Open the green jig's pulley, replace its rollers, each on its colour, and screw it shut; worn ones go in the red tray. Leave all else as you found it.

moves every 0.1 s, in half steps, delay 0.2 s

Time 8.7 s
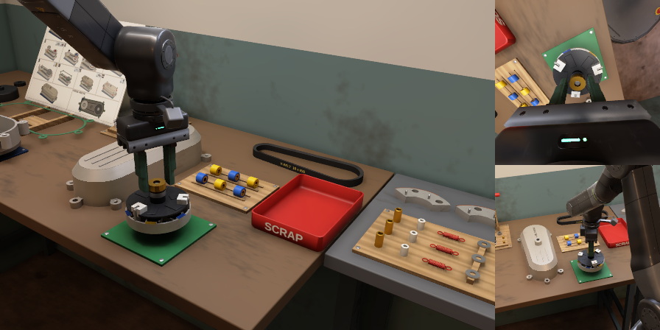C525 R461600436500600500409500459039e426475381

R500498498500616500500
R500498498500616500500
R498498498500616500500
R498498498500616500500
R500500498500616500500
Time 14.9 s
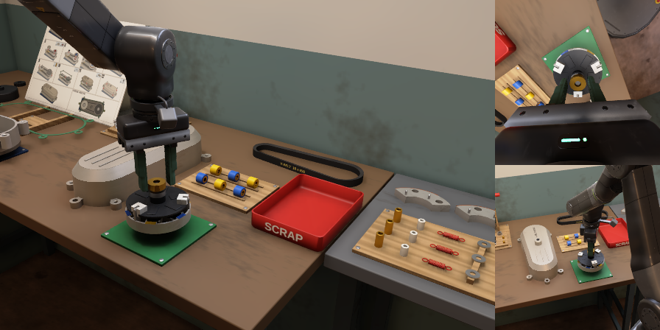C525 R461599436500600500405500470039e426475381

R500498498500616500500
R498498498500616500500
R498500498500616500500
R500500498500616500500
R500498498500616500500
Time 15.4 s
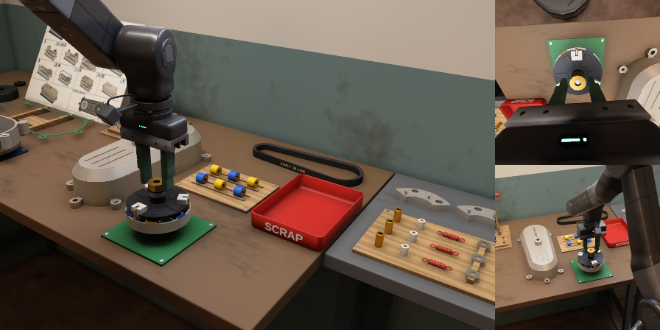C525 R461599436500600500429500571039e426475381

R500498498500616500500
R498498498500616498500
R498498498500616498500
R498498498500614500500
R500500498502614500500
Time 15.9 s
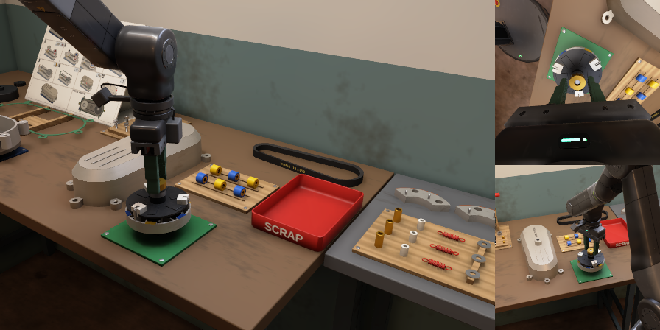C525 R461599436500600500540500592039e426475381

R500500498500616500500
R500498498500608500461
R500498498500568500500
hold
hold
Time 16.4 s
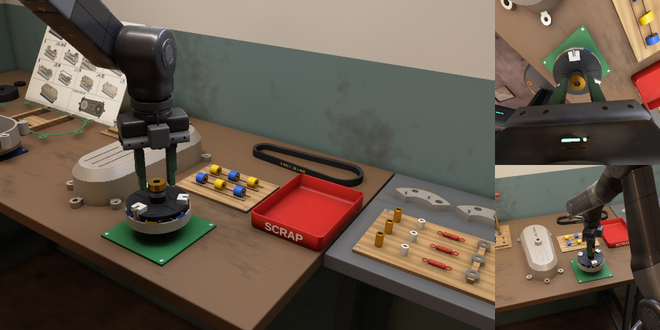C525 R461599436500600500597500525037e426475381

R500498498500500498500
hold
hold
R500498498502452500500
R500498498502404500500
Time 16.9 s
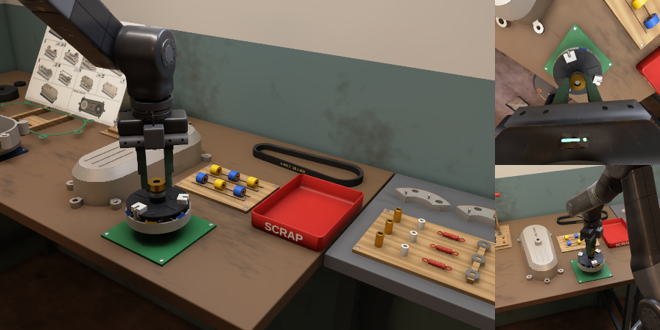C525 R461599436500600500598500520030e426475381

R500498498500386500500
R500498498500384500500
R500498498500384500500
R500498498500384500500
R500498498500384500500
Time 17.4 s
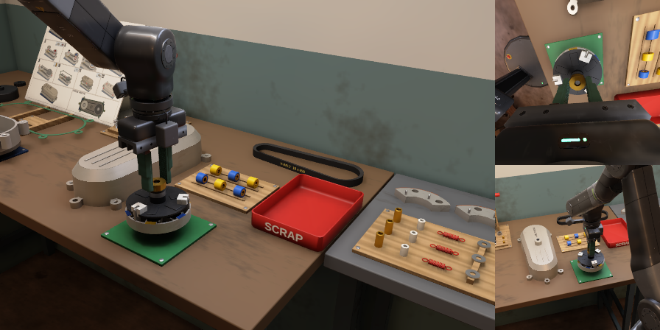C525 R461599436500600500545500589030e426475381

R500498498500384500500
R500498498500384500500
R500498498500384500500
R500498498500384500500
R500498498500384500500
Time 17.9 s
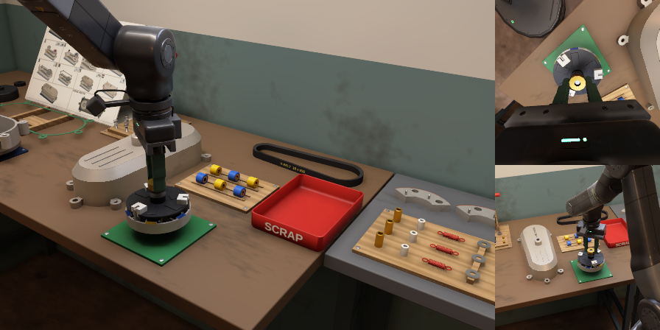C525 R461599436500600500442500581030e426475381

R500498498500384500500
R500498498500384500500
R500498498500384500500
R500498498500384500500
R500498498500384500500
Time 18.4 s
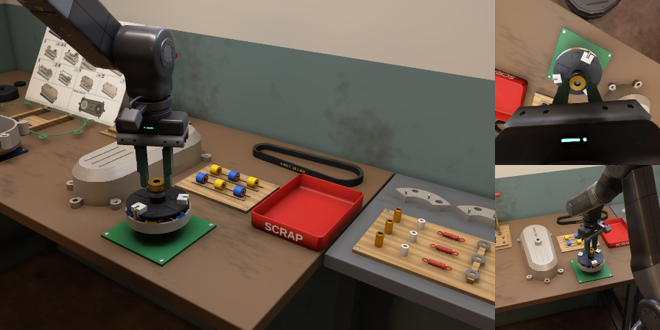C525 R461599436500600500401500486030e426475381

R500498498500384500500
R500498498500384500500
R500498498498384500500
R500498498498384500500
R500498498500384500500
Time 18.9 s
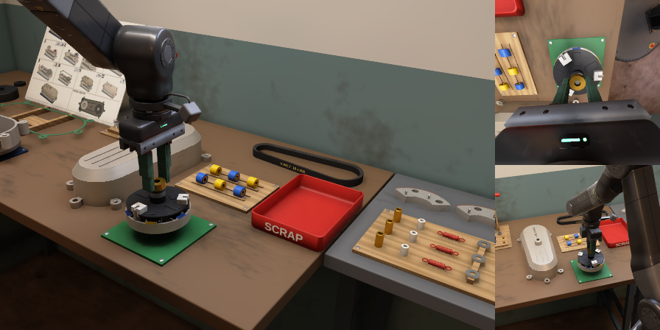C525 R461599436500600500467500406030e426475381

R500498498500384500500
R500498498500392500510
R500498498500432500509
R500498498500474500500
hold
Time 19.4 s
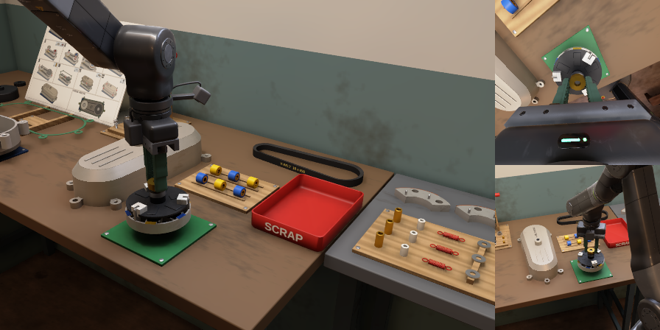C525 R461599436500600500563500422030e426475381

hold
hold
R500500498500510500500
R500500498500550500500
R498498498500592500500
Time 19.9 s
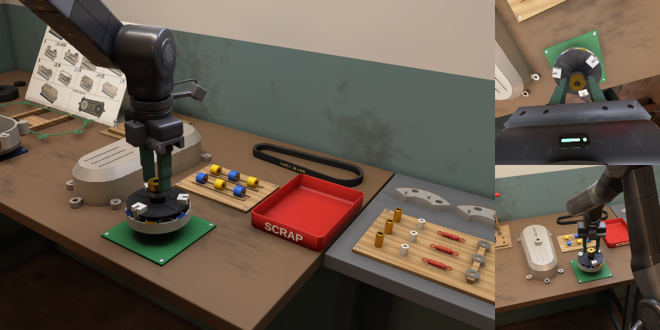C525 R461599436500600500565500424039e426475381

R498498498500612500500
R498498496500614500500
R499498496500616500500
R500498498500616500500
R500500500500616500500
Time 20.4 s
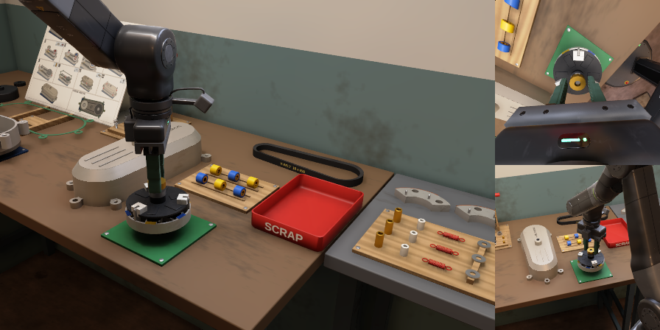C525 R461599436500600500483500401039e426475380

R498500498500616500500
R498498498500616500500
R500498498500616500500
R500498498500616500500
R500498498500616500500
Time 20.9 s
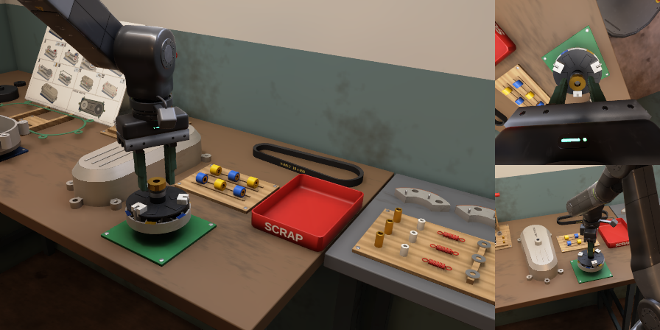C525 R461599436500600500405500470039e426475381

R498498498500616500500
R498498498500616500500
R500500498500616500500
R500500498500616500500
R500498498500616500500
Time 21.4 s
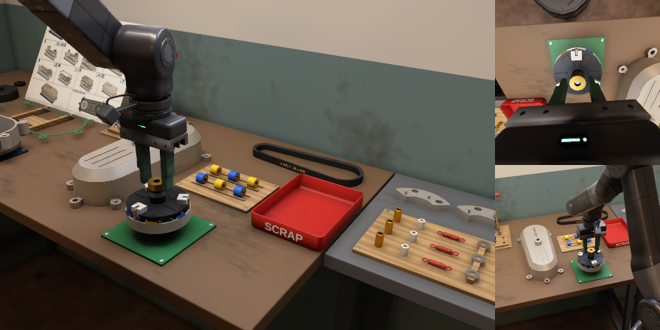C525 R461599436500600500429500571039e426475381

R498498498500614500500
R498498498500614500500
R498498498500616500500
R500498498500616500500
R500498498502616500500
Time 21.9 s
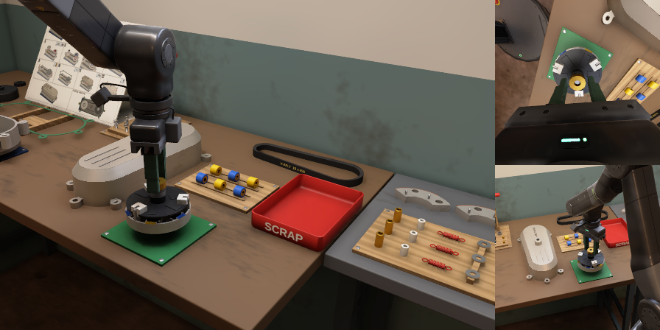C525 R461599436500600500540500592039e426475381

R500500498500616500500
R498500496500608500461
R500498498500568498500
R500498498500524498500
hold
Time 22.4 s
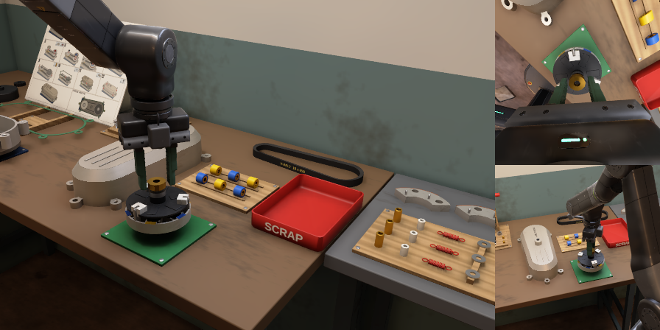C525 R461599436500600500597500525039e426475381

hold
hold
R500498498500452500500
R500498498500402500500
R500498498500386500500
R500498498500386500500
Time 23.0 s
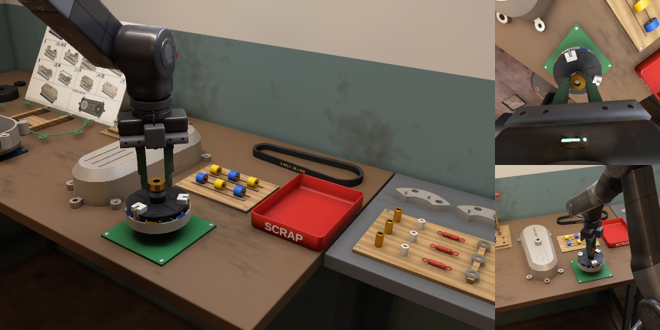C525 R461599436500600500590500544031e426475381

R500498498500384500500
R500498498500382502500
R500498498500384502500
R500498498500384500500
R500498498500384500500
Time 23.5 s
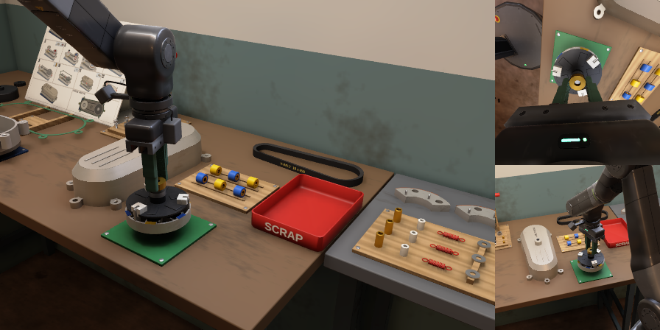C525 R461599436500600500503500600031e426475381

R500498498500384500500
R500498498500384500500
R500498498500384500500
R499498496500384500500
R499498496500384500500
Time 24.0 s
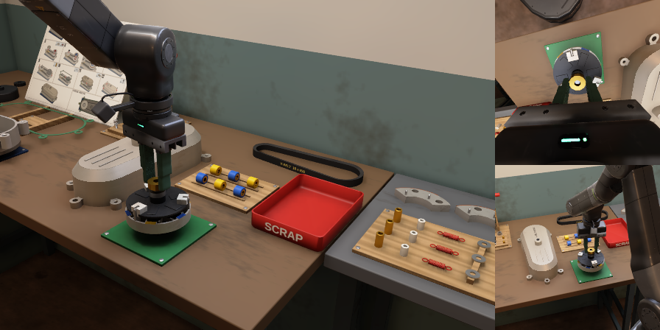C525 R461599436500600500413500549031e426475381

R499498496500384500500
R499498496500384500500
R499498496500384500500
R499498496500384500500
R500498498500384500500
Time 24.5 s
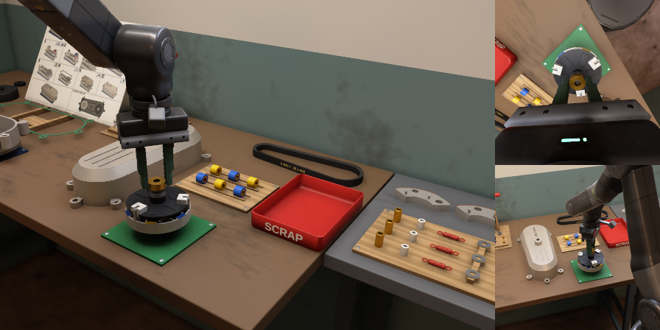C525 R461599436500600500416500445031e426475380

R500498498500384500500
R502498498500384500500
R502498498500384500500
R502498498500384500500
R502498498500392500510
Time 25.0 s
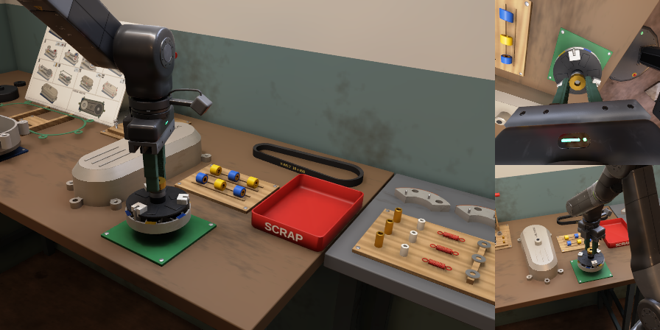C525 R461599436500600500510500400031e426475380

R502498498500432500508
R500498498500476500500
R500498498500496500500
R500498498500508500500
R500500498500550500500
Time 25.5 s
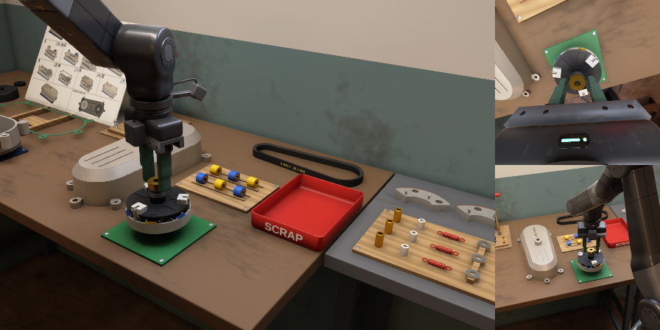C525 R461599436500600500567500425041e426475380

R498500498500592500500
R498498498500612500500
R500498498500616500500
R500498498500616500500
R498498498500616500500
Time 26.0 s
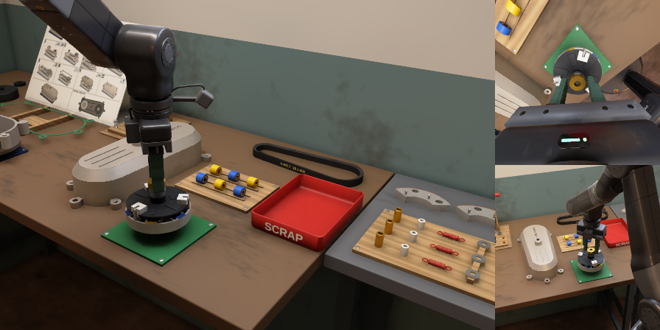C525 R461599436500600500494500400039e426475380

R498498498500616500500
R500500498500616500500
R500500498500616500500
R500498498500616500500
R498498498500614500500
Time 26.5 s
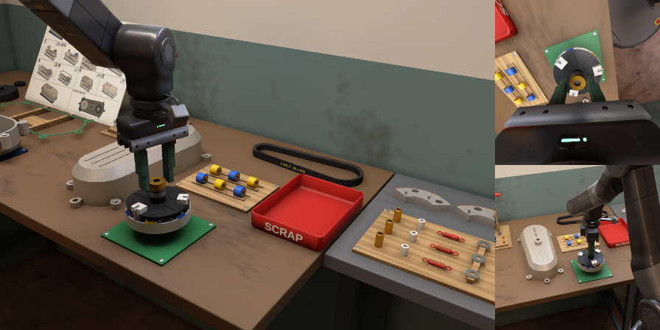C525 R461599436500600500414500450039e426475380

R498498498500614500500
R500498498500616500500
R500498498500616500500
R500500498500616500500
R498500498500616500500
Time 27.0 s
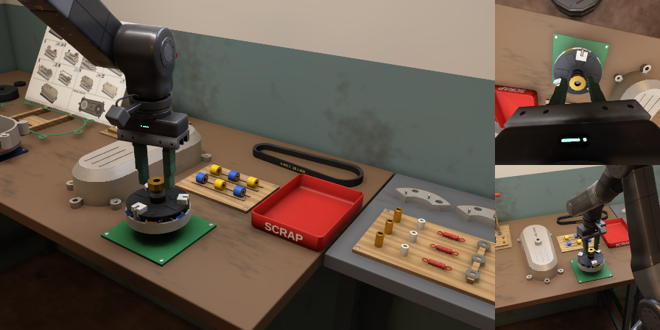C525 R461599436500600500415500553039e426475380

R498498498500616500500
R498498498500616500500
R500498498500616500500
R500498498500616500500
R500498498502616500500
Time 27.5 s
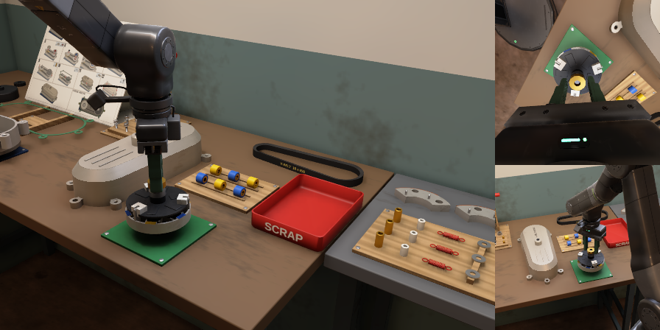C525 R461599436500600500519500598039e426475381

R498500498502616500500
R498500496500616500500
R500498498500608500461
R500498498500568500500
hold
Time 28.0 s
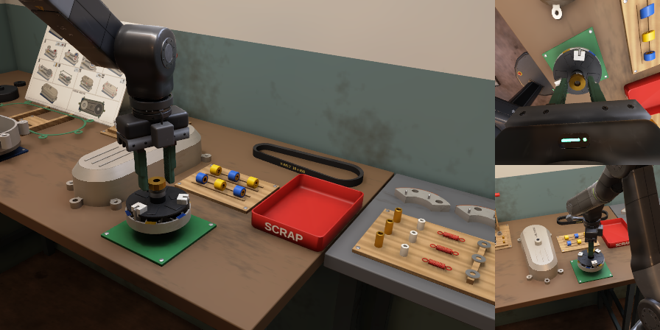C525 R461599436500600500592500539039e426475380

hold
hold
hold
R500498498500452500500
R500498498500404500500
R500498498500386500500
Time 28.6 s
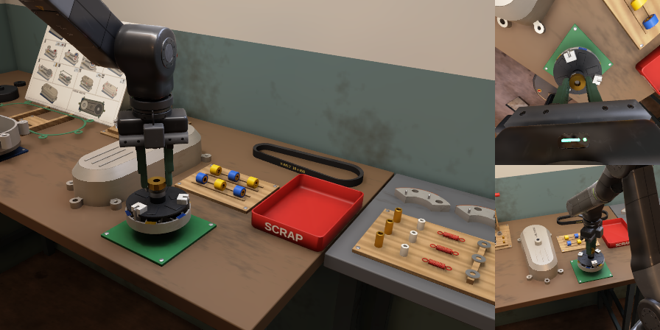C525 R461599436500600500594500534030e426475380

R500498498500384500500
R500498498500384500500
R500496498500384500500
R500496498500384500500
R500496498502384500500
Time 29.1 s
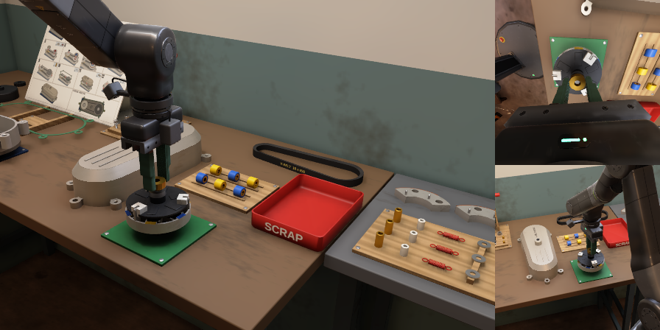C525 R461599436500600500525500597030e426475381

R500496498500384500500
R500496498500384500500
R500496498500384500500
R500496498500384500500
R500496498500384500500
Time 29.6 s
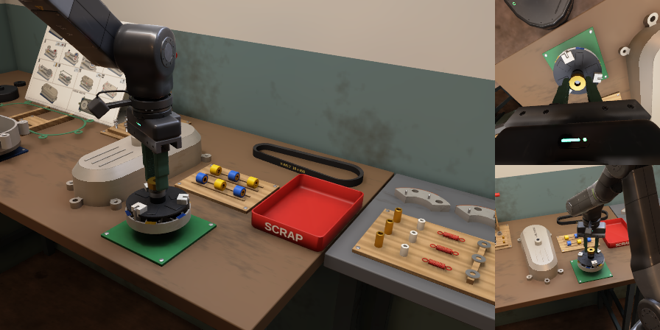C525 R461599436500600500419500558030e426475380

R500494498500384500500
R500494498500384500500
R500494498500384500500
R500494498500384500500
R500494498500384500500
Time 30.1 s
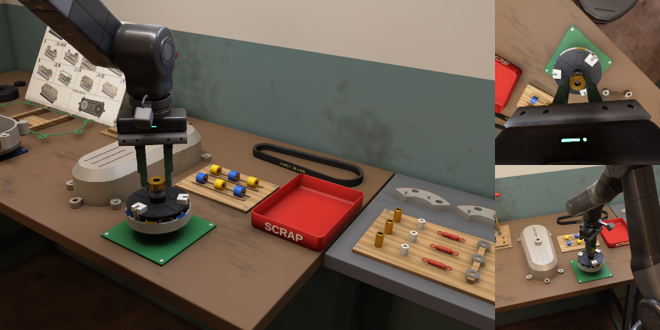C525 R461599436500600500406500465030e426474380

R500494498500384500500
R500494498500384500500
R500494498500384500500
R500494498500384500500
R500498498500384500500
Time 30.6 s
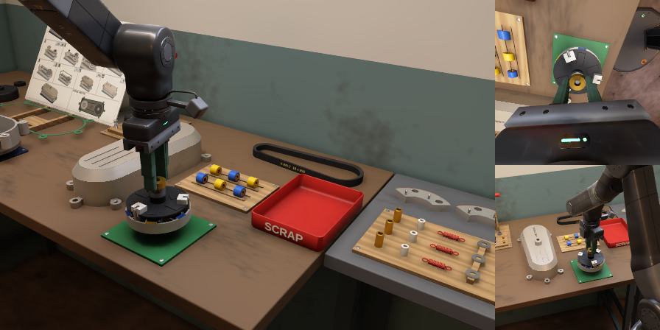C525 R461598436500600500499500400030e426474380

R500498498500392500500
R499498496500432500500
R499498496500476500500
hold
hold
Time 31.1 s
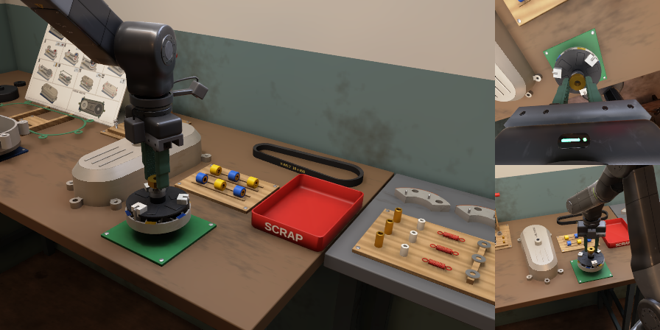C525 R461598436500600500566500425030e426474380

R500492498
R504484498500502500500
R522474495500516500500
R547470490500534500500
R579482484500554498500
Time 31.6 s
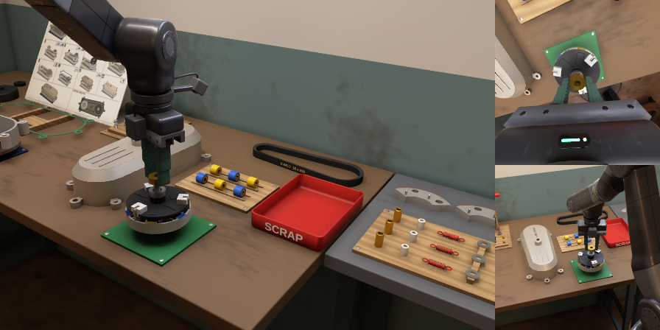C525 R463595435500600500563500422030e426474378

R602504479500570498500
R608530480500574500500
R600552481500568500500
R573578487500552498500
R545598490500532498500
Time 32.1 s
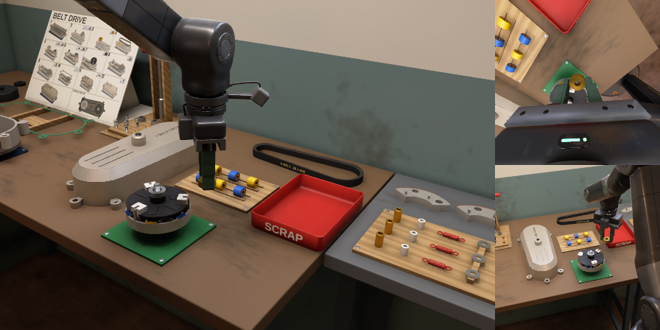C525 R489599431499600500508500400030e440479382

R520594496500514498500
R504574498
R496548499
R496528499502500500513
R498512498
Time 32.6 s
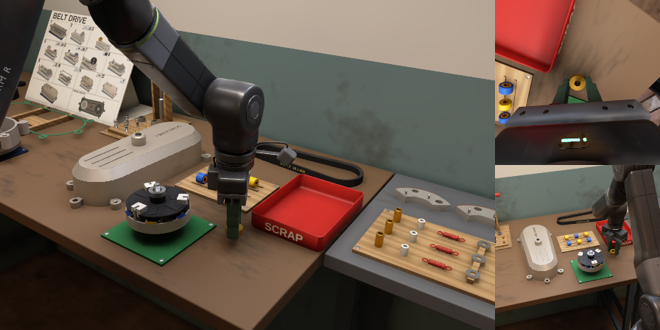C525 R495621430500600500492500400030e450490392

hold
hold
hold
hold
hold
